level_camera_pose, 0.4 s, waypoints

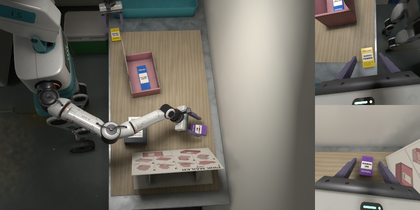R 284 1544 445, 70 71 -9, -13 0 -99, 86. L -203 1540 1060, 8 92 -37, -98 0 -19, 86. Base. Camera 1616, 4 94 35, 100 -4 0
R571886361570571491487500401086 L449885515508592463402500481086 B500500500

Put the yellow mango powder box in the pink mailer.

L450896514507593463402500481083
